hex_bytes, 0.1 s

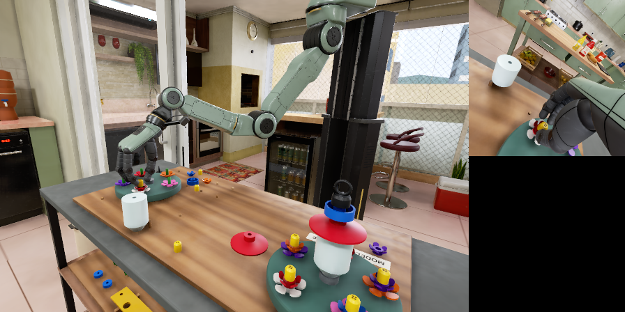R -278 257 666, 0 100 0, -73 0 -69, 19, tips 20 37 149, 31 76 150, 8 75 150, -13 49 79. Base. Camera 345, 1 26 96, 100 -3 0

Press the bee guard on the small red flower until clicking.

7DB7C37BC800800800D6D800800800800800800800800800800800800800800800
